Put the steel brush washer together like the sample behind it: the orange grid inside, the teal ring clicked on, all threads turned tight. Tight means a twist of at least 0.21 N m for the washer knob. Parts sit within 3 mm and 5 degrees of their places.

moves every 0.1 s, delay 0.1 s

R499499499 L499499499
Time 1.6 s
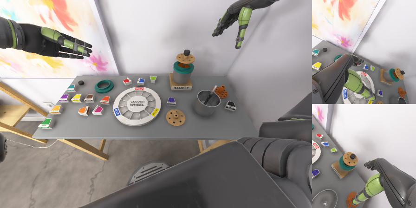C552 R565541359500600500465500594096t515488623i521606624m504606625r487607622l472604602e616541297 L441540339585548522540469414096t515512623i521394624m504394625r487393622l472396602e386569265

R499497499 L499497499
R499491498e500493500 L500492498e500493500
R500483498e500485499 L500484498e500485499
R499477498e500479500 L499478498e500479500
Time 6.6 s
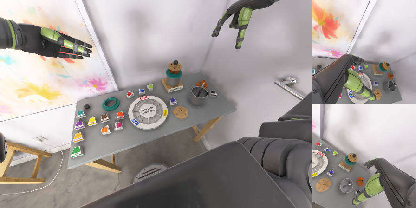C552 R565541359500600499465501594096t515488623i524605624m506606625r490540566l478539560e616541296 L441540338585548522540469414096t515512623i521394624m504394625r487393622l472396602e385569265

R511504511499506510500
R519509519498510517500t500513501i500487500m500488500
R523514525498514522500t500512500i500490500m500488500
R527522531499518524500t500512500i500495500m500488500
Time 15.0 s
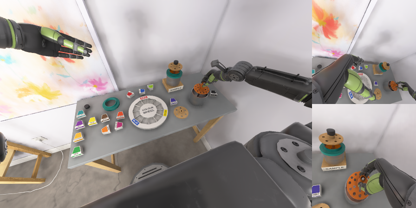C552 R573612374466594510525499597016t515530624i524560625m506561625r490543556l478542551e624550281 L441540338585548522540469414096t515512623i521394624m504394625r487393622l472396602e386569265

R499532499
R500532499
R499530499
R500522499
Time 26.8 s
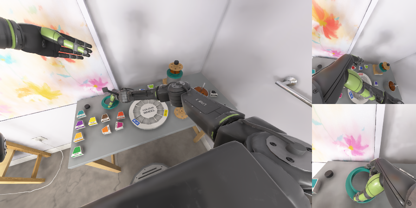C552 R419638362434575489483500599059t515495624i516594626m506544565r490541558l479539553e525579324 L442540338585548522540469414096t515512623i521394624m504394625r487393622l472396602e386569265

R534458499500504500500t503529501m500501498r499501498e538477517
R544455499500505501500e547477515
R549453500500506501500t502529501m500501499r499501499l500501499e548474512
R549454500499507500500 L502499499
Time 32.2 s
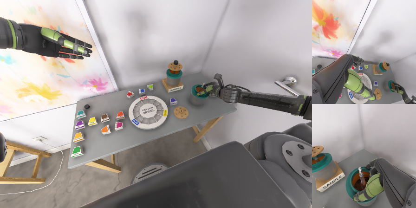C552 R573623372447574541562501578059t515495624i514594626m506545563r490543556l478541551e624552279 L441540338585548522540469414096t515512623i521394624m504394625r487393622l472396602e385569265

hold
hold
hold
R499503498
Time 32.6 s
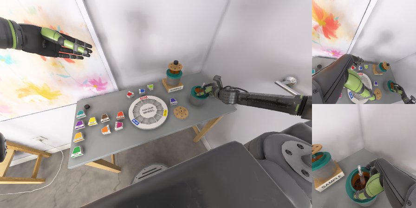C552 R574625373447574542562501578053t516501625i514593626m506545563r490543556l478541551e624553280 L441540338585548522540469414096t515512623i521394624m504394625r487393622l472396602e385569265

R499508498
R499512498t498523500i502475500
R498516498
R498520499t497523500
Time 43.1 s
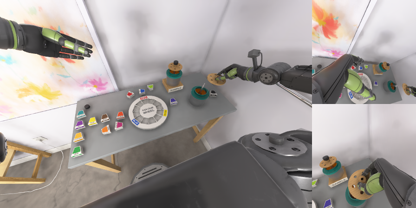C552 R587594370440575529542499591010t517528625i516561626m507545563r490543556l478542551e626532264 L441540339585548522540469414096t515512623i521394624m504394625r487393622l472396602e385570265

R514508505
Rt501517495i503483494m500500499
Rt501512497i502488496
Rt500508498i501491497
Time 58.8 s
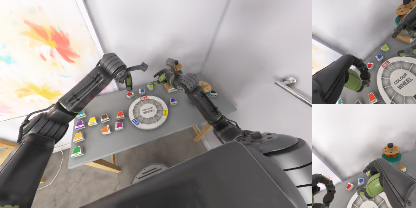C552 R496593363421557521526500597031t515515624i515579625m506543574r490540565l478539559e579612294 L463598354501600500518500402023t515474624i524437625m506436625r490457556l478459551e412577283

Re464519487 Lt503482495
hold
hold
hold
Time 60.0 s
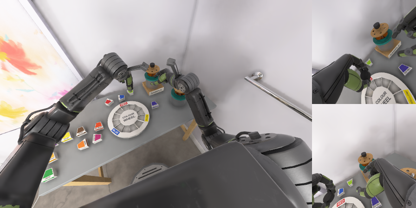C552 R497593363421557521526500597031t515515624i515579625m506543574r490540565l478539559e563620288 L464598355501600500518500402023t516474624i524437625m506436625r490457556l478459551e410577280

B507444437
Lt501482495i498510497 B507448442
B506454449
B505464459
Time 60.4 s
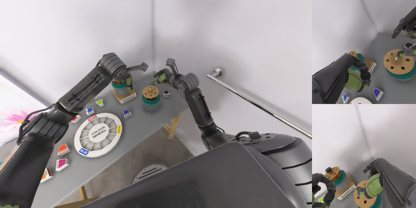C552 R496593363420557521525500597031t515515624i515579625m506543574r490540565l478539559e562620288 L463598354500600500518500402023t516474624i524437625m506436625r490457556l478459551e408577280

B504475471
B502486484
hold
hold
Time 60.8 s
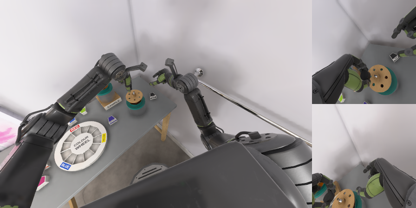C552 R495593362420557521525500597031t515515624i515579625m506543574r490540565l478539559e564620289 L462598354500600500518500402023t516474624i524437625m506436625r490457556l478459551e410577282

hold
hold
hold
hold
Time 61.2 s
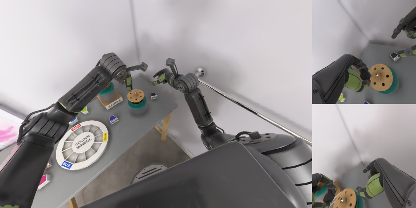C552 R497593363421557521525500597031t515515624i515579625m506543574r490540565l478539559e566620289 L463598354501600500518500402023t516474624i524437625m506436625r490457556l478459551e413577284

Lt500482495m500508497
hold
hold
L505502499
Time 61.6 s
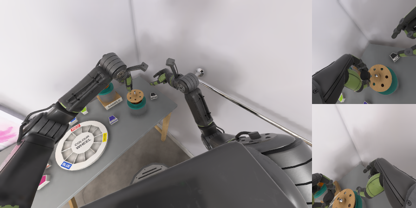C552 R496593363421557521525500597031t515515624i515579625m506543574r490540565l478539559e566620289 L463598354501600500518500402023t515474624i524437625m506436625r490457556l478459551e412577283

L512504499500501500500
L513506499
L510507499
L506509499501501500500
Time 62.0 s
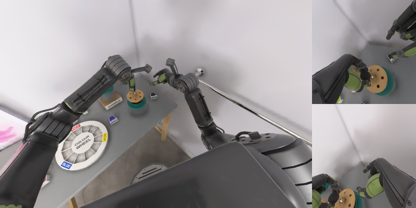C552 R496593363421557521525500597031t515515624i515579625m506543574r490540565l478539559e565620289 L467600355500600500518500402023t515474624i524437625m506436625r490457556l478459551e415578284

L502509498
L500508498
L500507498
L500504499
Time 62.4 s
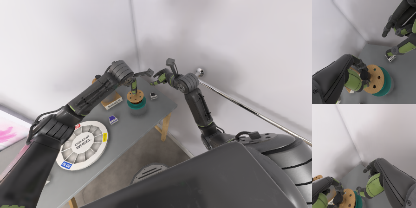C552 R496593363421557521525500597031t515515624i515579625m506543574r490540565l478539559e566620289 L468605355500600500517500401023t515474624i524437625m506436625r490457556l478459551e416580284

R500499499
hold
L499499498
R499500498t500494500i500506500
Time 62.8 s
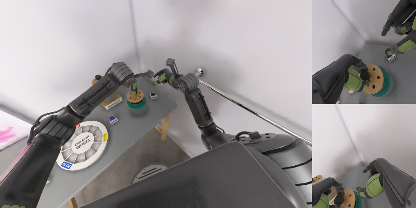C552 R496593363421557521525500597031t515515624i515579625m506543574r490540565l478539559e566620289 L468606355500600500517500401023t515474624i524437625m506436625r490457556l478459551e416581283

R497507495500498500500t500489500i500511500 L499498498500503500500
R495515492500496500500 L499497498500508500500
R492525488500493500500 L499497498500525500500
R490533485500491500500 L499498498500541500500
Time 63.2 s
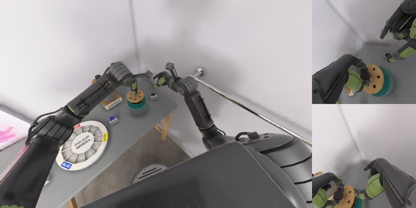C552 R494600360419557516520500598046t515505624i515589625m506543574r490540565l478539559e568621284 L468605354500600500499500400023t515474624i524437625m506435625r490457556l478459551e412581282

R489536484500490500500 L499498498500548500500
R490535485500491500500 L499499498500550500500t503483495m500509496
R492528488500493500500 L499499498500551499500
R495518491500495500500 L499498499500550499500
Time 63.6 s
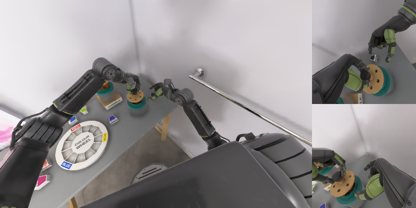C552 R490615354418557506507500600047t515504624i515590625m506543574r490540565l478539559e572623276 L468605354500600500433499426023t515474624i524437626m507436625r490457556l478459551e408578280

R497509494500497499500 L500498499500550499500
L500498498500550500500
R500499499 L500499498500549500500
L500498498501546499500
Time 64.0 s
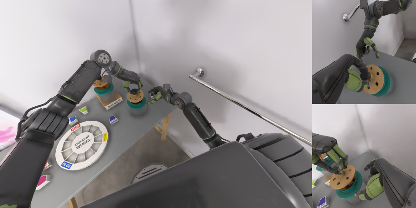C552 R490617353418558503504500600047t515504624i515590625m506543574r490540565l478539559e573623275 L468605354500600499400500491023t516474624i524437625m507436625r490457556l478459551e418572288

L500498498501530499500
L500498498500512500500
L499499498
hold
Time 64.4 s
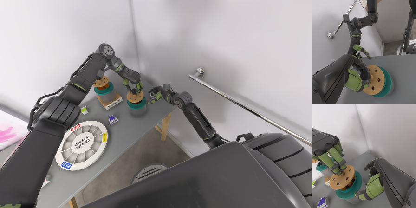C552 R490617353418558503504500600047t515504624i515590625m506543574r490540565l478539559e573623274 L469605354501600500402501518023t516475624i524437625m507436625r490457556l478459551e425567291

hold
hold
R499499500 L499499499
R498498500 L498500499
hold
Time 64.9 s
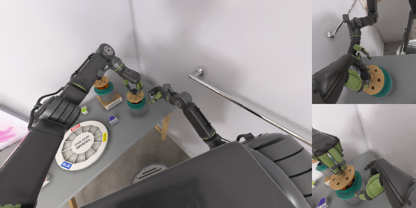C552 R490617353418558503504500600047t515504624i515590625m506543574r490540565l478539559e573623275 L468605354500600500402500518023t516475624i524437625m507436625r490457556l478459551e425567292

hold
hold
R493502498 L499499499501499500500t500490498i499505499m500504499
R488505498 L499499499501498500500t500499500i500501500m500501500
R485506499 L499499498500496500500t500502500i500498500m500498500
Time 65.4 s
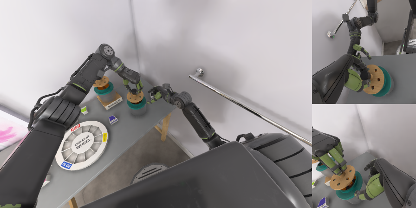C552 R488618353418558503504500600047t515504624i515590625m506543574r490540565l478539559e572623275 L468605354500600500402500517023t516475624i524437626m507436625r490457556l478459551e425567291

R485506499 L499498498500491500500t500504500i500496500m500496500
R486505499501500501500 L499499499500475500500t500505500i500491500m500493500r500501502l500501501
R487505498 L499499499500459500500i500491500m500493500r500502504l500501503
R487505497 L499499499500452500500t499500500i500495500m500496500r500503505l500501503e464517478
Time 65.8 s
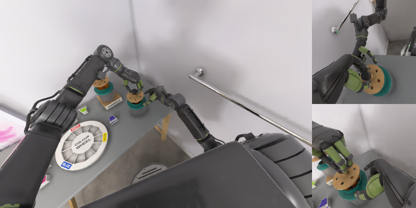C552 R482621353418557503504500600047t515504624i515590625m506543574r490540565l478539559e567625274 L468605354500600500400500499031t516478624i524432626m507432625r490457556l478459551e419571289

R487505498 L500498498500451500500r500501506l501501506e473514481
R491507499 L501499498500450499500l500500504
R495508499 L501498499501450499500r500500504l500500503
R498509500 L501498500500449500500l500500502
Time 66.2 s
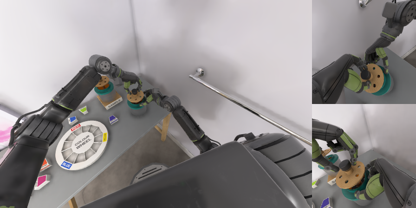C552 R478623353418557504504500600047t515504624i515590625m506543574r490540565l478539559e563626274 L468605354500600500426500432036t515479624i524427626m507427625r490459563l479460557e408578281

R500509500 L500499500500448500500r500500502
R501512499 L500499500500446500500
R501515499t496501500i499500500 L499500500500445500500r500500501
R500517499t494501500 L499499500500445500500l501501501
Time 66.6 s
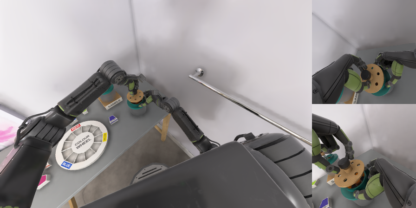C552 R477625354417556504504498600048t519503624i517589625m506543574r490540565l478539559e563626274 L468605355500600500494500400036t515479624i524427626m507427625r490459565l478460559e411580282

Rt492502500 L499500500499445500500e539488520
R499515498498500497500t490502500i497501500 L499500500499445500500e535471522
Rt489502500i496501500 L498500500499445501500e537462522
Rt488502500i495501500 L497499500500455501500e531466516
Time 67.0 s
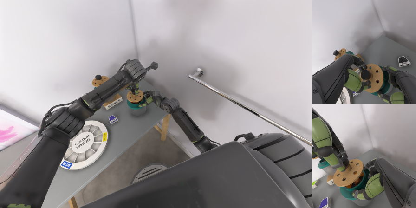C552 R477626354416555505504498600048t522503624i519589626m506543574r490540565l478539559e563626274 L468605355501600500576499435036t515479624i524427626m507427625r490460566l479461560e430571293

Rt487502500 L498498500500477501500
Rt485503500i494501499 L498499500500494500500
Rt484503500
Rt483503499i493501499 L498500501
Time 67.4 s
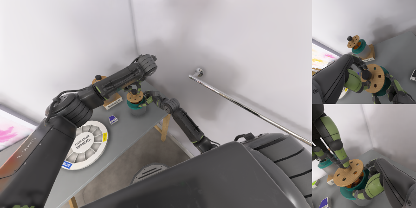C552 R477626354416554505504498600048t521504624i518589626m506543574r490540565l478539559e563626274 L467605355500600501592500461036t515479624i524427626m507427625r490460566l479461560e433567295

Rt483503499i493501499
Rt482503499i492501500
Rt481503499 L499500502
Ri492500499
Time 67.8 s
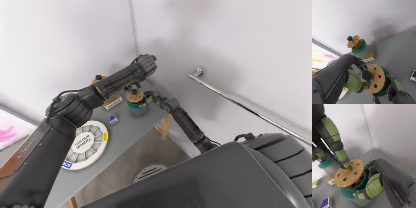C552 R477626354416554504503498600047t520504625i516589625m506543574r490540565l478539559e563626274 L467605355500600501592500461036t515479624i524427626m507427625r490460566l479461560e434567295

Rt485503499i495500499
Rt495518499i500484499m501500498r500501499l501500499
Rt498534495i502468496m501500497r500500497l501500497 L499500501
Rt498539493i502463494 Lt500495500i500507500m500505500
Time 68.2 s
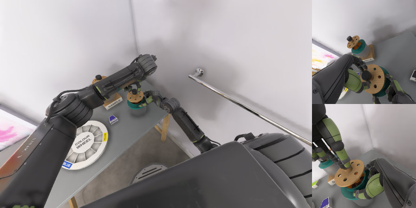C552 R477626354416555504504497600044t521507625i517588626m506543573r490540565l479539559e563626274 L467605355500600501592500461036t515479624i524427626m507427625r490460566l479461560e434566295

Rt496527496i500473496m500500497r500500497 L499500501e499495501
Rt495520498i499480498m500500497r500500497l501501498 L498501502500501500500t500495500i500507499m500505500e498494501
Rt494513499i498487499m500500497l501501498 L497501502500502500500t500501500i500507500m500505500e497494501
Rt493506500i497493500m500500497r500500497l500500498 L498500501500503500500i500506500m500505500e495494500
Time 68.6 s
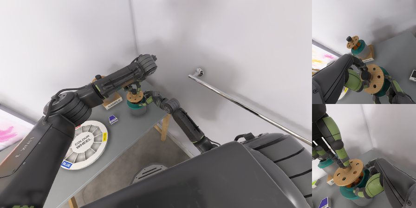C552 R477626354416555505504497600039t523510625i519585626m507543569r490540561l479540555e563626273 L467605356500600500591500459027t515476625i524435626m507433625r490460566l479461560e433564295

Rm500500497r500501498l500500498 Li499500500m500505500e496494500
Rt492505500i496495500l500501498 L499501500499502499500t501497500i499503499m500501500
Rt492504500i496496500m500501499l500501499 L499500500499503499500t501491499i499506499m499502499r500500499l500500499e497493501
Rt492503500i496498500m500501500r499501500l500500501 L499500500500503500500t501487497i499508498m499504498r500500497l500500497e497492501
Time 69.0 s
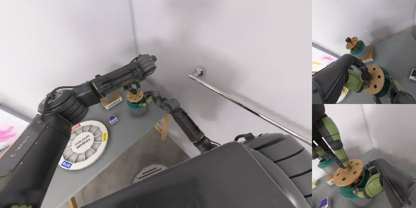C552 R477626354416555505504497600040t523509625i519585626m507543566r490541559l479540553e563626273 L467605356500600500590500457026t515477625i524436626m507436626r490460566l479461560e432563295

Rm500500502r499501501 L499500501500504500500i499508498e496493500
Rt492502500i496499500m500500503r500500502l500499502 L499500501500506500500t500488497i499509497m500505498r500500497l501500497e495494500
Rr500500503l500500502 L499500501500512500500r500500497l501499497
Rt492501500i496500500m500500503l501500502 L499500501500520499500
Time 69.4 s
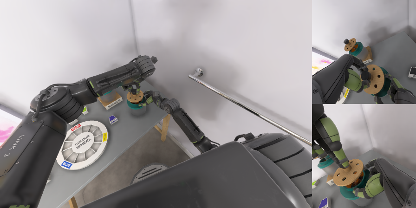C552 R477626354416555505504497600040t523509624i519585626m507544569r490541561l478540555e563626273 L467605356500600500584501447024t514476624i524437626m506437625r490460562l479461556e428559295

Rr500500502l501500502 L499500501500535499500r500500497l500500498
Rr500500502 L499500501499549500500r500500497l500500498e457496486
Rm500500501 L499500500499557500500
Rm500500501l500500501 L499501500500558499500t501486497i498509498m500505498r499499497l500499498e456498479
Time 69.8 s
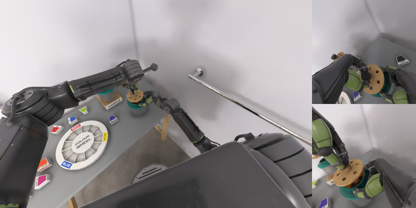C552 R477626354416555505504497600040t523509624i519585626m507544571r490541563l479540557e563626273 L467605356500600500544500410024t514476624i524437626m506437625r491460559l479461553e417559291

L499501500500555499500t501485496i498510497m500506498
Rm500500501 L499500500500550500500t501483496i498511497l500499499
Rr500499501 L499501500500546500500r500499499l500499499
L498501500499543499500m500507498
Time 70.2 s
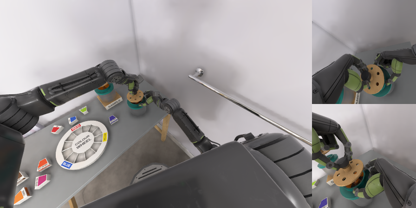C552 R477626354416555505504497600040t523509624i519585626m507544572r490541564l479540558e563626273 L468605356499600500467500406023t515475624i524437626m506437625r490459557l479459552e402558284

L498501500499541499500r500498499l500499499
L498501501499541499500
L498501501499541500500
L498501500499542500500
